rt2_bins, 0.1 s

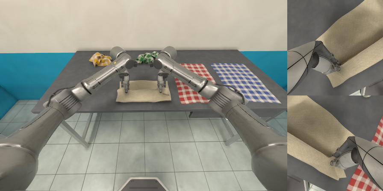R 658 -110 849, -59 -1 -81, 81 1 -59, 0, tips 18 46 135, 25 57 137, 6 54 137, -11 51 132. L 659 113 847, -59 0 -81, -81 -1 59, 0, tips 17 -43 135, 26 -52 135, 7 -54 137, -11 -51 131. Base. Head 0 48. Camera 136 0 1385, 67 0 -75, 0 -100 0

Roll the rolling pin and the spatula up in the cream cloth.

0 131 128 127 128 130 128 255 128 128 128 128 128 128 128 128 128 128 128 128 131 128 127 128 130 128 255 128 128 128 128 128 128 128 128 128 128 128 128 128 128 128 128 128
